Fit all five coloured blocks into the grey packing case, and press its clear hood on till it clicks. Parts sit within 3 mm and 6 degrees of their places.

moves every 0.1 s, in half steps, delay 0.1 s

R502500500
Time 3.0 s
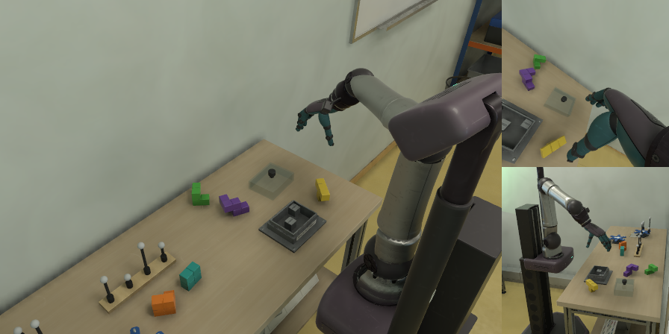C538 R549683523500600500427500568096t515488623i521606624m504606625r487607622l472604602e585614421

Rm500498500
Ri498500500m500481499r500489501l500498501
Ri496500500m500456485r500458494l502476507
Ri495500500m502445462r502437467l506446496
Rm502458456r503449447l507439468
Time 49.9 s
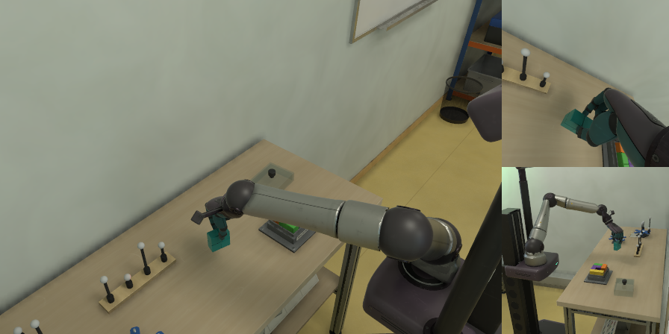C538 R482713455499600500454500589011t515528624i515565625m507544564r490541557l479541552e572644386

R631500602500586500500r499501499l500501499
R629500603502586500500
R631500602502586498500
R630500600500586498500
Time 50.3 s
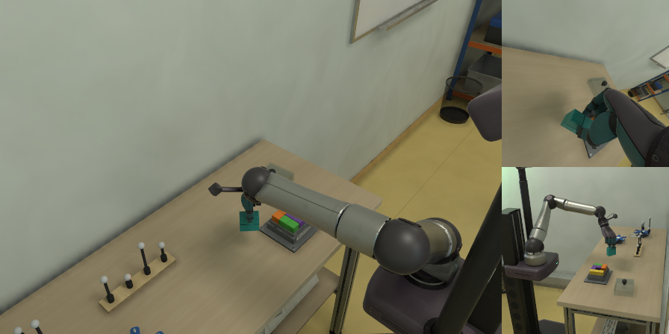C538 R503713471499600499500501600011t515528624i515565625m507545563r490542556l478542551e570648383

R628502599500584498500
R616504591500576498500
R599508578502564498500e442530538
R575510558502550498500
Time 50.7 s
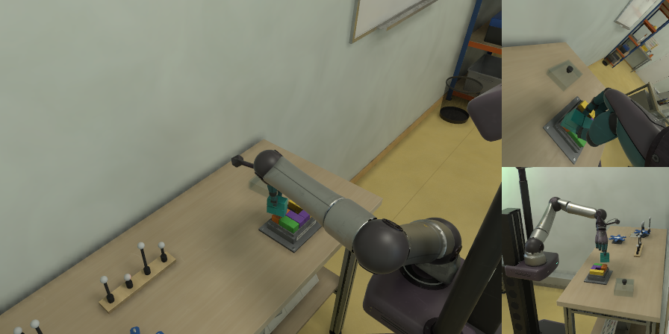C538 R523713487499600499545501589011t515528624i515565625m507545563r490542556l478542551e562652387

R553512538500534500500
R531510522
R516506511500508500500
hold
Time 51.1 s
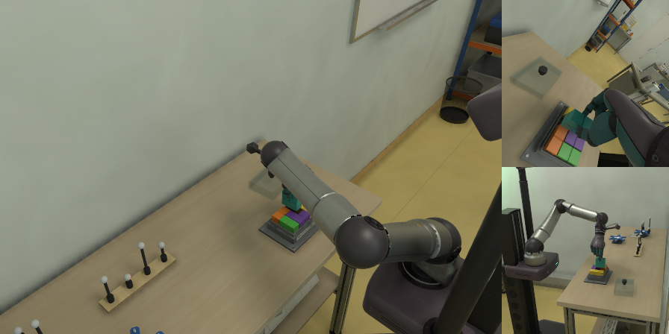C538 R533715495500600500564501576011t515528624i515565625m507545563r490542556l478542551e556655392

hold
hold
R504504499500502500500
R504508499
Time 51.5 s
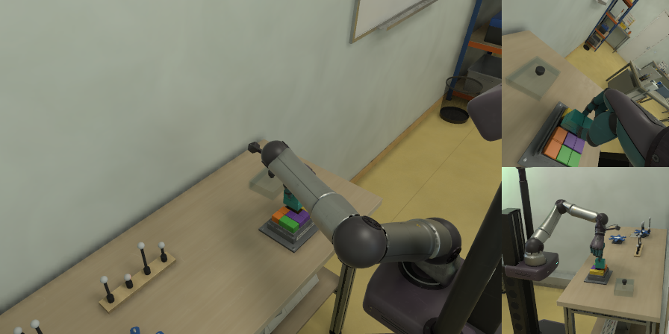C538 R534715495500600500565500576011t515528624i515565625m507545563r490542556l478542551e555656393

R504514499502502502500
R504520501
R504526499
R504530499500500500500
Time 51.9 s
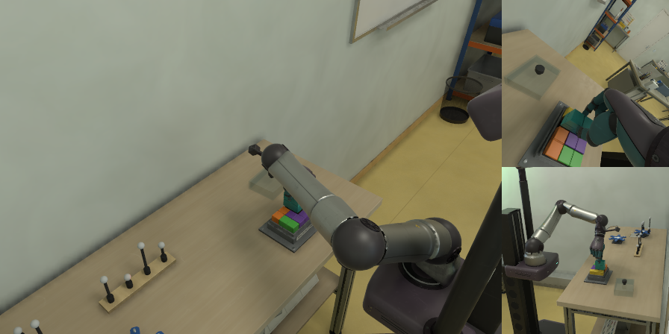C538 R534718495500600501566500575011t515528624i515565625m507545563r490542556l478542551e555657392

R504536499
R502540502
R502538502
R502534500
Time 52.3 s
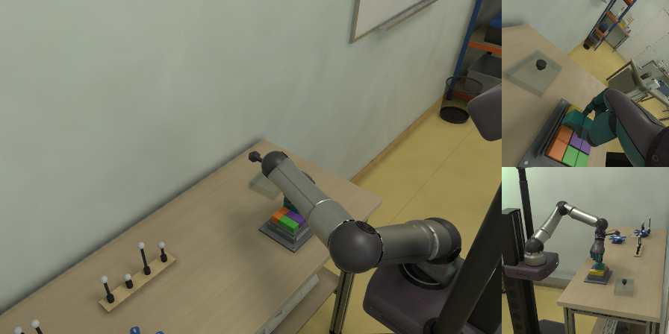C538 R534724495500600501566500575011t515528624i515565625m507545563r490542556l478542551e553659392

R504524499
R504516499
hold
hold
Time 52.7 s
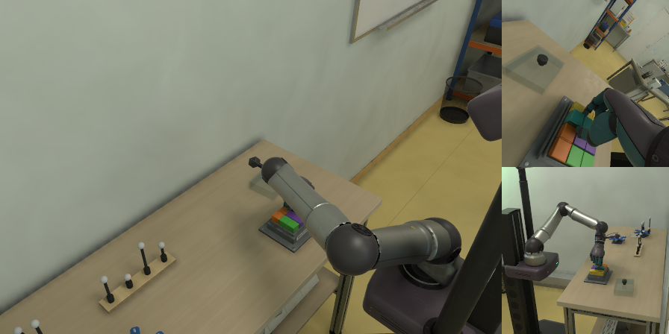C538 R534729495500600501566500575011t515528624i515565625m507545563r490542556l478542551e552660392

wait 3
Rt501509498i501491498
R502498502t500499500i500499500
Rt500498500i500502500
R502496502t500496500i500504500
R502492500t500492500i500510500m500500502r500499502l500499501
R502490500m500500506r500498506l501497503
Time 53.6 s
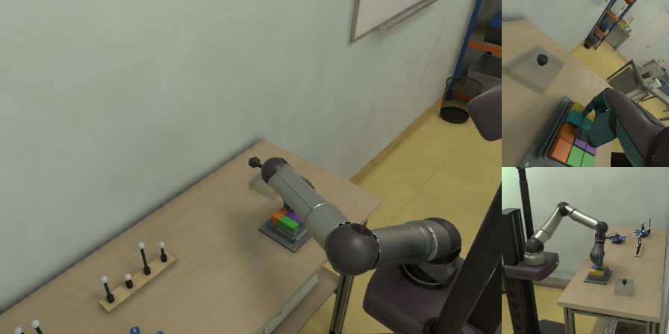C538 R534728495500600501566500575017t515524625i515568626m507545563r490542556l478542551e552661392

Rt500496500i500505500r500500505l500499504
Rm500500506r500500503l501498504
Rm500499505r500500502l501499505
Rm500499505r500500502l501499504
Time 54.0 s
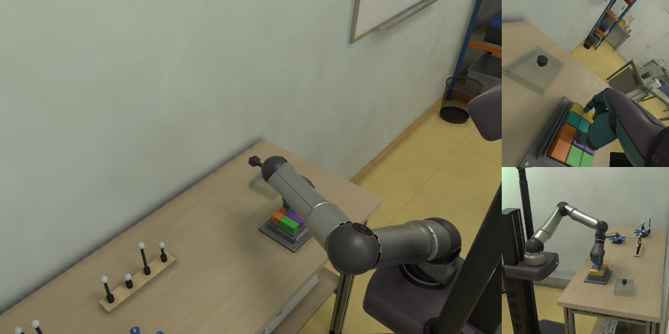C538 R534727495500600501566500575026t515519625i515575626m507544570r490541561l478539555e552660392

Rr500500502l500500503
Rr500500502
R501492504t500496500i500504500r500500502l500500501
R500480510498500500500r500500502
R492472532498498500500
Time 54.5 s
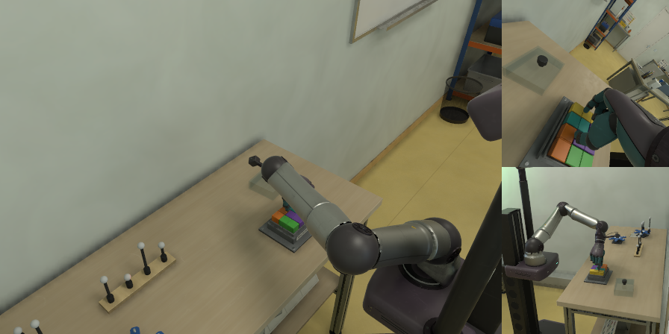C538 R534727495500600501566500575026t515519625i515575626m507543574r490541564l478539559e552660392

R483470558498496500500r500499501
R471474591500494500500
R461482622500492500500e446510607
R455490644500492500500
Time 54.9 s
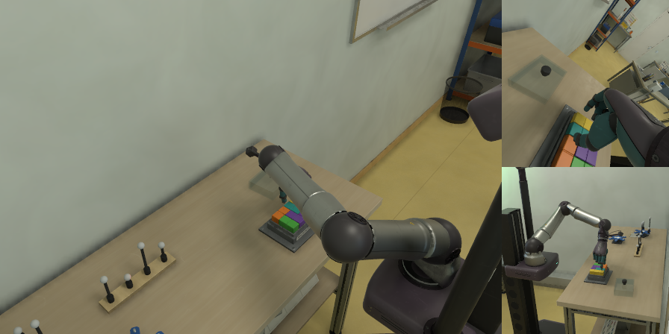C538 R531723503500600500565500576031t514515625i515579626m507543574r490540566l478539559e549658400

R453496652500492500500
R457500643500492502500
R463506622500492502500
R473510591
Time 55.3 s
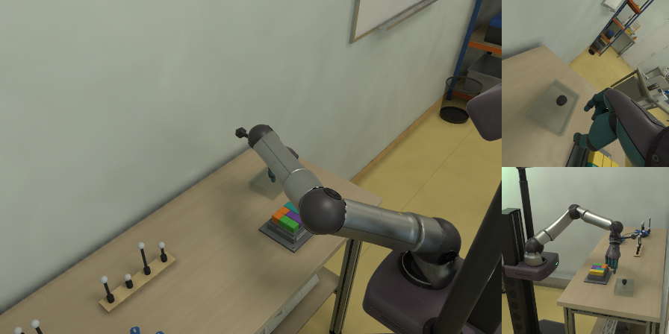C538 R523722527501600499562500579031t514515625i515579626m507544574r490540566l478539559e540661421

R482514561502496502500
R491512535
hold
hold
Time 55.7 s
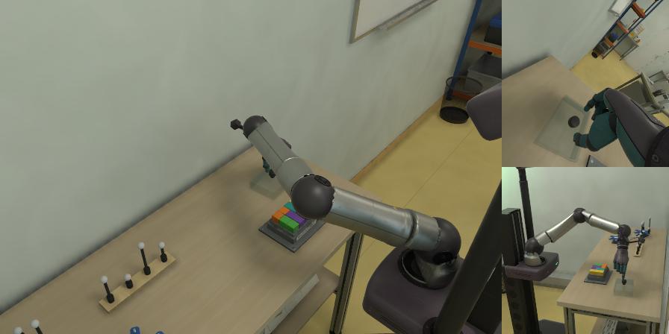C538 R519724539500600500559500580031t514515625i515579626m507544574r490540566l478539559e538664433

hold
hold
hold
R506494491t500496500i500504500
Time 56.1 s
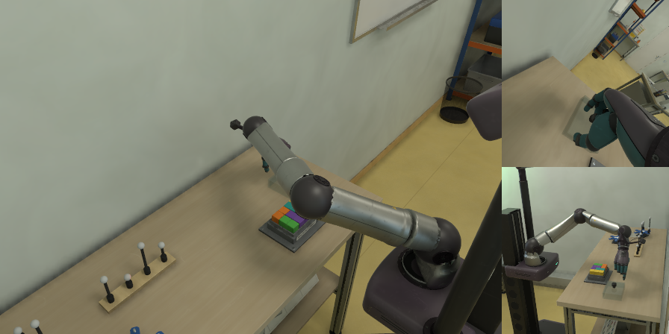C538 R519724540500600500559500580031t514515625i515579626m507544574r490540566l478539559e538665434

R507486476
R513476454
R518468435e516478438
R523458412t501499500e526470417
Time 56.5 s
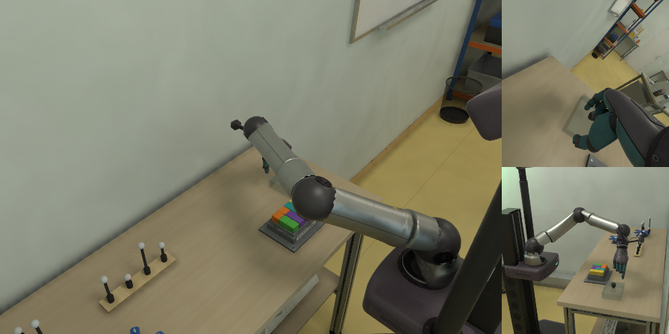C538 R520723537500600500559500580036t514512625i515582626m507544574r490540566l478539559e538663430

R526448395e536466403
R528444386e547462397
R530444386e551464400
R527452399e550470414
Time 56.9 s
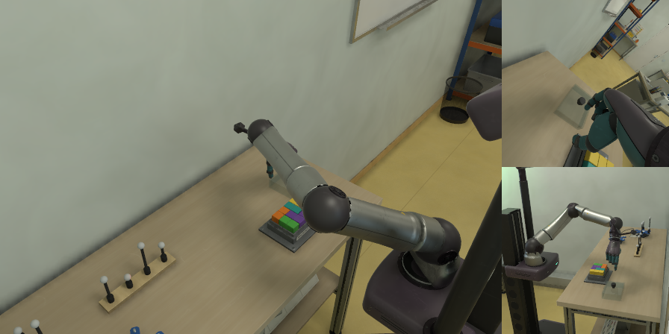C538 R523715521500600501559500581037t515511625i515582626m507544574r490540566l478539559e544657415

R524460416e543478430
R517472442e531486453
R513480463e520492469
R508488480e511496485
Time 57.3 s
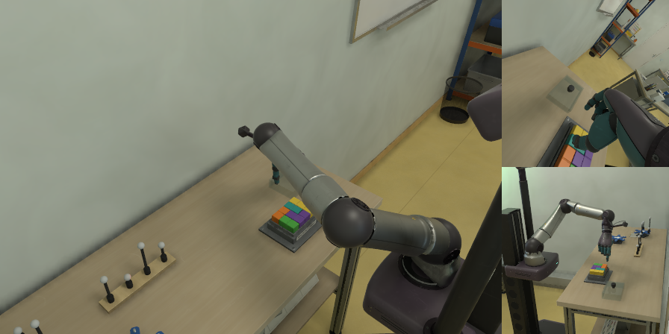C538 R526708506500600501559500581037t515511625i515582626m507544574r490540566l478539559e551653402

R504494491498500500500e505498493
hold
hold
hold
